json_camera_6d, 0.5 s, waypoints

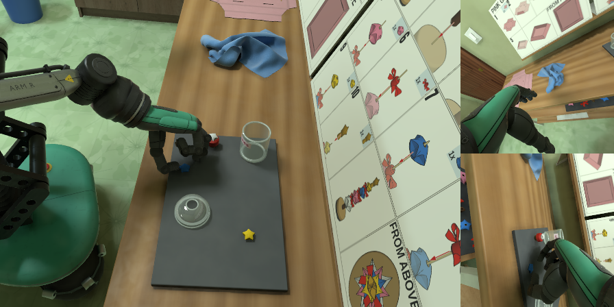R -75 25 650, 23 89 40, 85 -38 37, 15, tips 17 26 107, 18 68 108, 7 44 68, -10 42 59, -22 40 55. L -229 -384 735, -7 64 76, -94 22 -26, 96, tips 15 12 123, 21 -106 124, 4 -106 125, -13 -107 122, -28 -104 102. Camera 538, 6 -64 -76
{"right": {"position": [-0.075, 0.025, 0.650], "rotation": [-0.478, -0.255, 0.841, 0.849, -0.380, 0.367], "gripper": 0.015, "thumb": [0.017, 0.026, 0.107], "index": [0.018, 0.068, 0.108], "middle": [0.007, 0.044, 0.068], "ring": [-0.010, 0.042, 0.059], "little": [-0.022, 0.040, 0.055]}, "left": {"position": [-0.229, -0.384, 0.735], "rotation": [0.335, 0.736, -0.589, -0.940, 0.218, -0.263], "gripper": 0.096, "thumb": [0.015, 0.012, 0.123], "index": [0.021, -0.106, 0.124], "middle": [0.004, -0.106, 0.125], "ring": [-0.013, -0.107, 0.122], "little": [-0.028, -0.104, 0.102]}}

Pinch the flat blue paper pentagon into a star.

{"right": {"position": [-0.073, 0.023, 0.649], "rotation": [-0.765, -0.052, 0.642, 0.516, -0.646, 0.563], "gripper": 0.016, "thumb": [0.017, 0.026, 0.106], "index": [0.017, 0.069, 0.108], "middle": [0.007, 0.044, 0.073], "ring": [-0.010, 0.041, 0.063], "little": [-0.022, 0.040, 0.059]}, "left": {"position": [-0.229, -0.384, 0.735], "rotation": [0.334, 0.736, -0.589, -0.940, 0.218, -0.262], "gripper": 0.096, "thumb": [0.015, 0.012, 0.123], "index": [0.021, -0.106, 0.124], "middle": [0.004, -0.106, 0.125], "ring": [-0.013, -0.107, 0.122], "little": [-0.028, -0.104, 0.102]}}
